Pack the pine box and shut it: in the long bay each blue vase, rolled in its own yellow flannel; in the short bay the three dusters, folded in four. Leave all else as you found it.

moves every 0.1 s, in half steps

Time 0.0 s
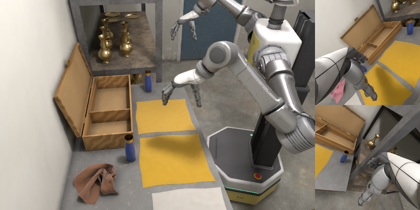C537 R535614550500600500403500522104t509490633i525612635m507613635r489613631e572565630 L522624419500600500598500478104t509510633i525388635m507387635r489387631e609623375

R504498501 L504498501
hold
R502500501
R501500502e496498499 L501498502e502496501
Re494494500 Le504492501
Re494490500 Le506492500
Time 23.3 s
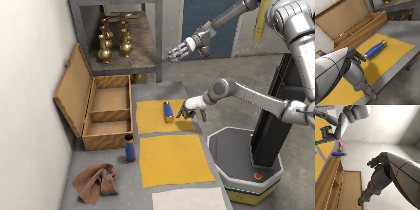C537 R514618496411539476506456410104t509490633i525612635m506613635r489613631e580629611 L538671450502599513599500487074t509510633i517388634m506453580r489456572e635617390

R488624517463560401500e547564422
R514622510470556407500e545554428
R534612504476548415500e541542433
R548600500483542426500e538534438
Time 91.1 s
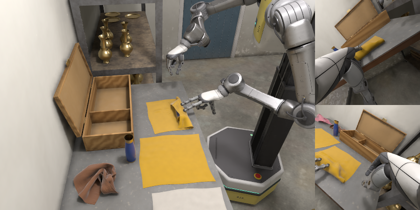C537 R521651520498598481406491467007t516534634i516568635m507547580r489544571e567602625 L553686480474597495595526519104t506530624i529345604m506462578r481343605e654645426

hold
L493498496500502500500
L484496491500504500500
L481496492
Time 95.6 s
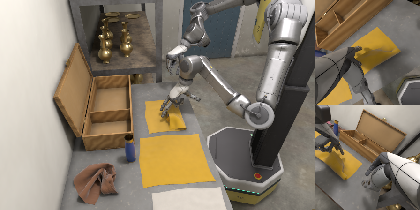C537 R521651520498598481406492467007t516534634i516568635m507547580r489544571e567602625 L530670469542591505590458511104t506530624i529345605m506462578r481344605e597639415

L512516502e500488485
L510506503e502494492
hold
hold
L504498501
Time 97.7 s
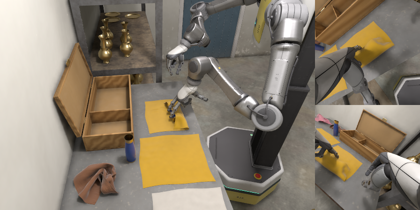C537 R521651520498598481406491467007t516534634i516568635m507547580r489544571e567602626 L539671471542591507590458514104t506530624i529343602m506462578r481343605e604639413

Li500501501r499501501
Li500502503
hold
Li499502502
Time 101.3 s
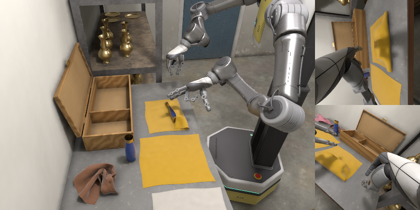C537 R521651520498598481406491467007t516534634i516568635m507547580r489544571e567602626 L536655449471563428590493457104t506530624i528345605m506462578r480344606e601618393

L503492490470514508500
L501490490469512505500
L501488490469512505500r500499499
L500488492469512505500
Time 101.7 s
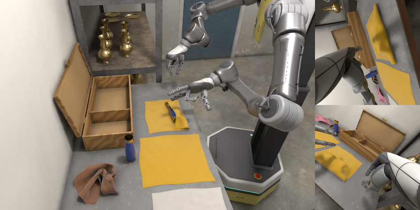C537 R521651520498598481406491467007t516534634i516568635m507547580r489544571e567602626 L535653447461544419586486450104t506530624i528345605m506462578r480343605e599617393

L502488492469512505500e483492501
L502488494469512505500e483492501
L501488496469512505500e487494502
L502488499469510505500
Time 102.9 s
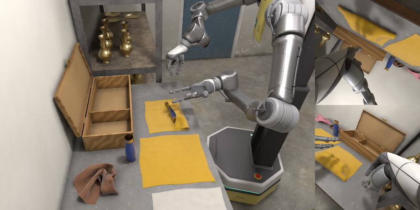C537 R521651520498598481406491467007t516534634i516568635m507547580r489544571e567601626 L532643448440482422576455453104t506530624i528345605m506462578r480343605e600622397

L499490510468508501500
L498490512468506501500e496508507
L500492515466506500500e508516509
L501494517466508500500
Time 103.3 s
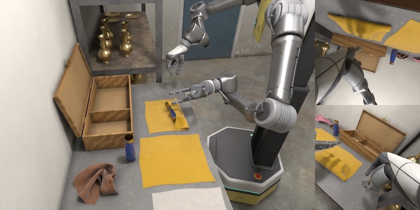C537 R521651520498598481406492467007t516534634i516568635m507547580r489544571e567602626 L532641451437464432573444461104t506530624i528345605m506462578r480343605e599624398

L503494518467508498500
L502494520467506498500
L502496520466506500500
L502498521466506500500
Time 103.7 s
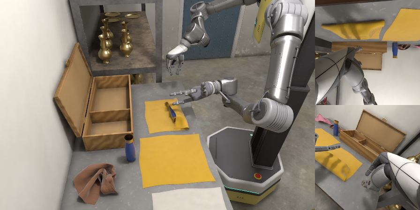C537 R521651520498598481406491467007t516534634i516568635m507547580r489544571e567602626 L531640456433449446571435473104t506530624i528345605m506462578r480343605e598624400

L501498519467506498500
L501500519468506496500
L502502520468506496500
L502504521468506496500
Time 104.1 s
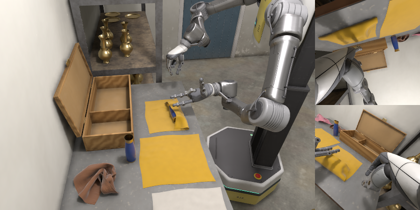C537 R521651520498598481406491467007t516534634i516568635m507547580r489544571e567602626 L531640460430440463569429486104t506530624i528345605m506462578r480343605e595625401

L500504521468506496500e482498505
L500506521468506496500e482496505
L500510521468506496500e486498506
L502510520471506498500e488500505
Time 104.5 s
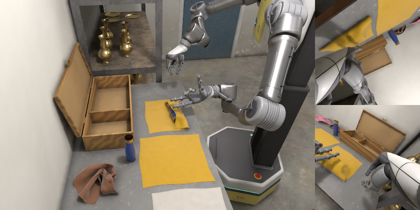C537 R521651520498598481406491467007t516534634i516568635m507547580r489544571e567601626 L530642465427435481566425501104t506530624i528345605m506462578r480343605e592625402

L503508518476504497500
L502504513482504497500
L502502509490502499500
hold
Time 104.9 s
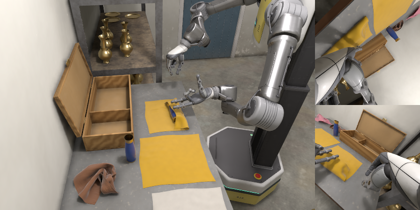C537 R521651520498598481406491467007t516534634i516568635m507547580r489544571e567602626 L531643468425434490565425508104t506530624i528345605m506462578r480343605e591625402

L501500502498500499500
hold
hold
L503500503
L505504506498500501500
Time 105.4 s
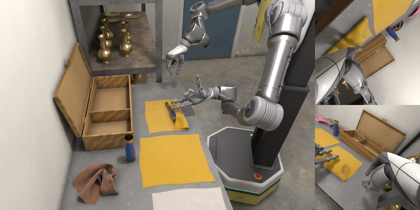C537 R521651520498598481406491467007t516534634i516568635m507547580r489544571e567602626 L530644468425435490565424508104t506531624i528345605m506462578r480343605e591625403

L504510507496502501500
L503514509496502499500
L505516512496500499500
L505516512496500501500
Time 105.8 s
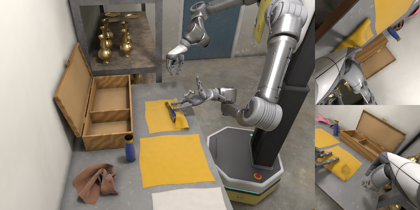C537 R521651520498598481406491467007t516534634i516568635m507547580r489544571e567602626 L531646470425434493565425510104t506531624i528345605m506462578r480343605e591627404

L503512509496500501500
L503508505
L503504503
hold
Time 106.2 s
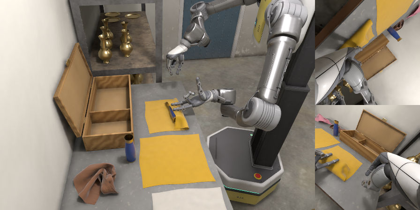C537 R521651520498598481406491467007t516534634i516568635m507547580r489544571e567602625 L531649471425434494565425512104t506531624i529347607m506462578r480344606e591629406

hold
hold
L498500501
L492502500
L485502500
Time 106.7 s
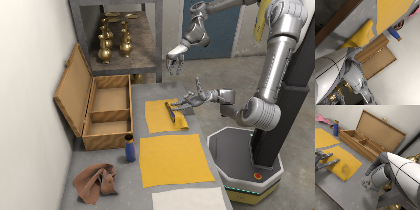C537 R521651520498598481406491467007t516534634i516568635m507547580r489544571e567602625 L530649471425434494565425512104t506531624i529348607m506462578r481344606e591629406

L482502499
L480504496
L480504496
L482502499
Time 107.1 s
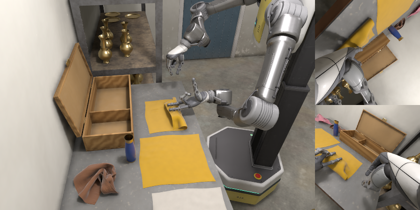C537 R521651520498598481406491467007t516534634i516568635m507547580r489544571e567602625 L526649471425434494566425512104t506531624i529348608m506462578r480345607e589628406

L482502499
L480504498i500497496
L480506498i500495494
L482506499e485494502
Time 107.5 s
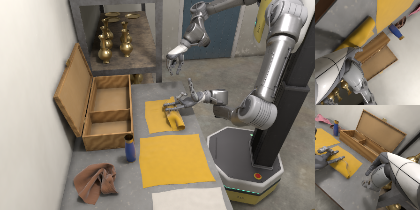C537 R521651520498598481406491467007t516534634i516568635m507547580r489544571e567602625 L521649470426433494566426512104t506531624i529349609m506462578r481345607e587627406

L484506499i499493493
L484506499i499495494r500499499
L482506499i499497496
L482508499501502498500i499498497
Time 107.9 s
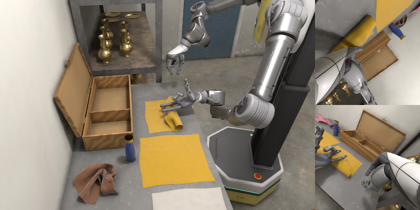C537 R522651520498598481406491467007t516534634i516568635m507547580r489544571e567602625 L517649469425434494565425512104t506531624i530348608m506462578r481344606e585626407

L484510499i499497496
L492510500
L500506500
Li498493493
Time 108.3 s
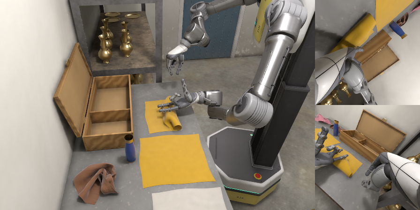C537 R521651520498598481406491467007t516534634i516568635m507547580r489544571e567602625 L514650469425434495565425512104t506531624i530350610m506462578r481344606e584625406

hold
L502506501i499495494
L496504501
L489502501i500497497
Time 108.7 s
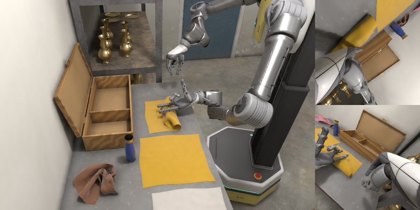C537 R521651520498598481406491467007t516534634i516568635m507547580r489544571e567602625 L513650469425434495565425511104t506531624i529346606m506462578r481345608e584625407

L484500499i500497497
L480500498
L480502496
L482500497i500497497
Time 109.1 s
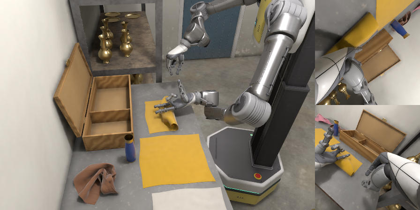C537 R521651520498598481406491467007t516534634i516568635m507547580r489544571e567602625 L509650469425434495565425511104t506531624i529345605m506462578r481344606e582624407

L482500499
L482498499
L482502499i500500499
L480502498i500501501
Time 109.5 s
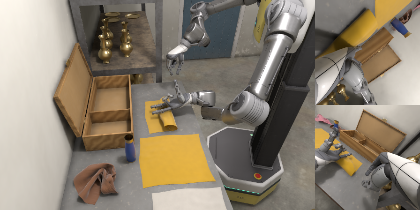C537 R521651520498598481406491467007t516534634i516568635m507547580r489544571e567602626 L505650468425434495565425512104t506531624i529344603m506462578r481343605e580624407

L482502499
L482502499
L482500499
L482500499
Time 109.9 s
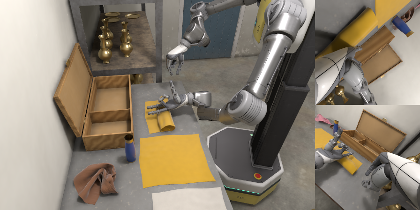C537 R521651520498598481406491467007t516534634i516568635m507547580r489544571e567602626 L500651467425434495565425511104t506531624i529345605m506462578r481343605e579623408

L482500499e484494506
L482500499
L490498499
hold
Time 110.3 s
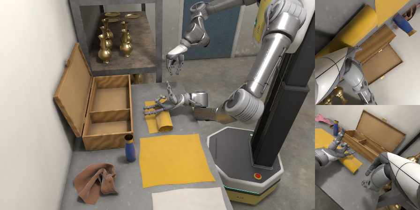C537 R521651520498598481406491467007t516534634i516568635m507547580r489544571e567602626 L496651467425434495565425511104t506531624i529345604m506462578r481343605e576622409

hold
hold
hold
L503498503
hold
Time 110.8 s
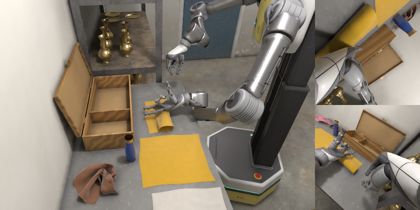C537 R521651520498598481406491467007t516534634i516568635m507547580r489544571e567602626 L496651467425434495565425511104t506531624i529345604m506462578r481343605e576622409

hold
hold
L504492501501500498500
L504484501501500496500
L506476502502498494500
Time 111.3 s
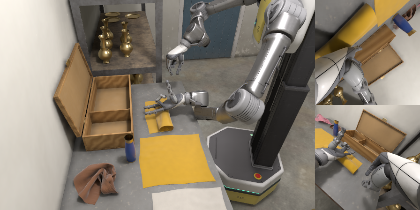C537 R521651520498598481406491467007t516534634i516568635m507547580r489544571e567602626 L496650467424436495564424511104t506531624i529345604m506462578r481343605e576621408

L510470501504498493500
L516474501504500493500
L512486502
hold
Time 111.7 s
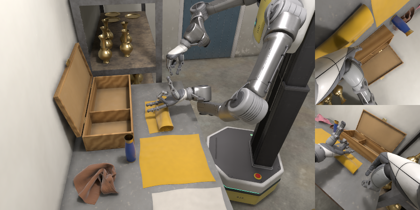C537 R521651520498598481406491467007t516534634i516568635m507547580r489544571e567602626 L498646467421440493560420509104t506531624i529345604m506462578r481343605e577619405

hold
L504496501501500498500
L510494501499500496500
L515490500
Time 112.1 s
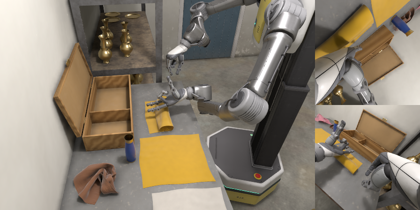C537 R521651520498598481406492467007t516534634i516568635m507547580r489544571e567602626 L498645467420441493558419509104t506531624i529345604m506462578r481343605e578619405

L522486503
L536484507501500498500
L548484508502500494500
L546488508500500492500
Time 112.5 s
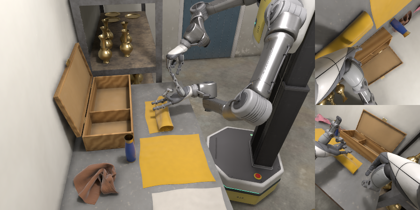C537 R521651520498598481406492467007t516534634i516568635m507547580r489544571e567602626 L505643468418443492556418509104t506531624i529345604m506462578r481343605e580618403

L538494505500500494500
L525512506501500496500
L517526505
L510524503500500500500
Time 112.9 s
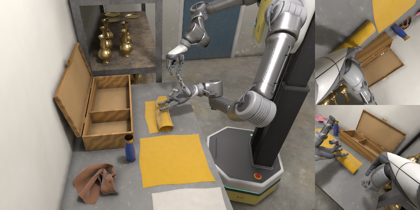C537 R521651520498598481406491467007t516534634i516568635m507547580r489544571e567602626 L511645469416447492553415508104t506531624i529345604m506462578r481343605e583620402

L504516501
hold
L504502501
L504500501501500498500
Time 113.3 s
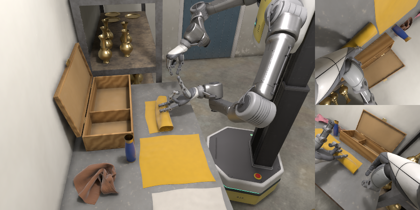C537 R521651520498598481406491467007t516534634i516568635m507547580r489544571e567602626 L511647468416446492553416509104t506531624i529347606m506462578r481343605e584621403

hold
hold
L496502501
L488502498
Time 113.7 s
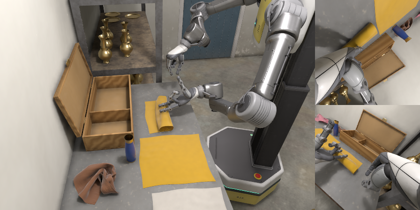C537 R521651520498598481406491467007t516534634i516568635m507547580r489544571e567602626 L511648468416447492553415509104t506531624i529347607m506462578r481343605e584621403

L482502499
L482504499e486496506
L482504499e486496506
L482504499e488496505
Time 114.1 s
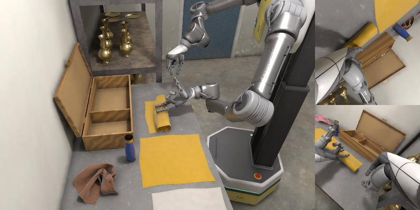C537 R521651520498598481406491467007t516534634i516568635m507547580r489544571e567602625 L506648468416447492553415509104t506531624i529348608m506462578r481343605e581620404

L480504498
L480504498
L482504499
L482504499
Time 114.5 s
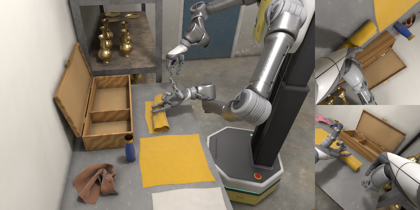C537 R521651520498598481406491467007t516534634i516568635m507547580r489544571e567602625 L502649467416447492553415509104t506531624i529348608m506462578r481344605e580619404

L482504499
L482506499
L482506497
L484506497
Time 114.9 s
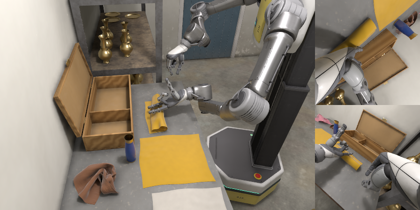C537 R521651520498598481406491467007t516534634i516568635m507547580r489544571e567602625 L497649467416447492553415509104t506531624i529348608m506462578r481343605e578619405

L492506500
hold
hold
hold
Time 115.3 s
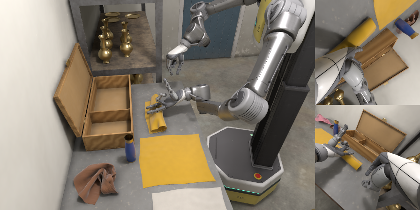C537 R521651520498598481406491467007t516534634i516568635m507547580r489544571e567602625 L496649467416447492553415508104t506531624i529348608m506462578r481343605e577619405

L496504499
L488506498
L486508498
L486508498
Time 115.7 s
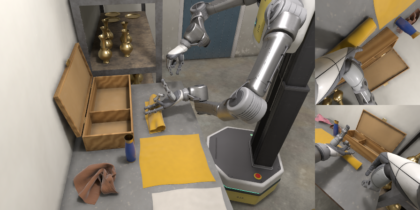C537 R521651520498598481406491467007t516534634i516568635m507547580r489544571e567602625 L493650466416447492553415509104t506531624i528348608m506462578r481344606e576619406

L484508497i501496495
L484508497
L484508499
L484508499i500496495
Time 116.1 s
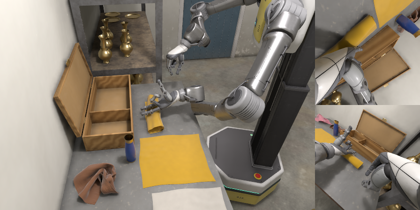C537 R521651520498598481406491467007t516534634i516568635m507547580r489544571e567602625 L489650466416447492553415509104t506531624i529348607m506462578r481344606e575618407

L484508497i500496495
L486510498i500495494
L486510498i500495494
L486510498i501495493
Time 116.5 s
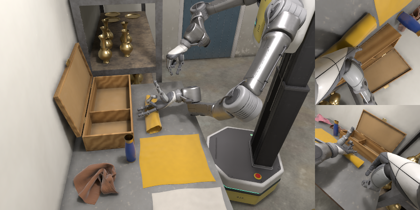C537 R521651520498598481406491467007t516534634i516568635m507547580r489544571e567602625 L484651465416447492553415509104t506531624i529345605m506462578r481343605e573618408

L484508497
L486508498
L494510500i501497497e489500507
Li500500501
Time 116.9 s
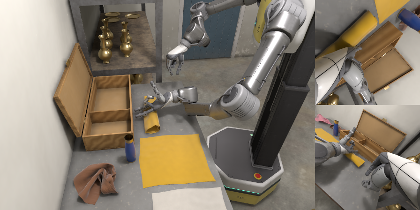C537 R521651520498598481406491467007t516534634i516568635m507547580r489544571e567602625 L481652465415447492552415509104t506531624i530343603m506462578r481343605e571618409

Li500502503
Li499503503
L504504499i499499499
L504500499i499497497
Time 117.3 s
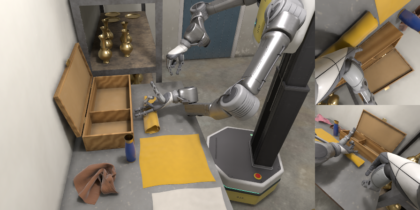C537 R521651520498598481406491467007t516534634i516568635m507547580r489544571e567602625 L481652465415447492552415508104t506531624i528346607m506462578r481343605e571618409

L506494500i499497497
L506480502i500497497
L506460502500500500500i501498497
L506446502502498499500i501498497
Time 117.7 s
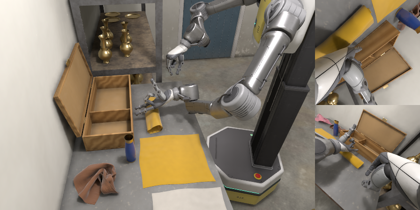C537 R521651520498598481406491467007t516534634i516568635m507547580r489544571e567602626 L481647465415448492551415508104t506531624i528344604m506462578r481343605e571616407

L511444499511496499500i501497497
L509460498513494500500
hold
L502496501i500502502
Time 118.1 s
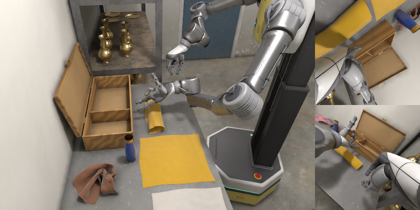C537 R521651520498598481406491467007t516534634i516568635m507547580r489544571e567602626 L482641464415450486550414504104t506531624i529342601m506462578r481343605e572613405

Li500503504
L502498501500500500500
L507488498510496501500
L514474494524492503500
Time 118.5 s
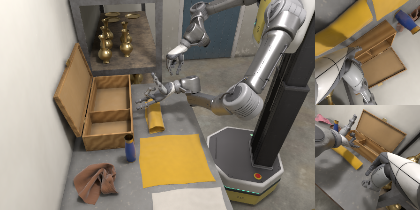C537 R521651520498598481406491467007t516534634i516568635m507547580r489544571e567602626 L483640463415450484550414503104t506531624i529345605m506462578r481343605e572614405

L517468491522492503500
L518472489
L516478488504498501500
L514482489506498502500
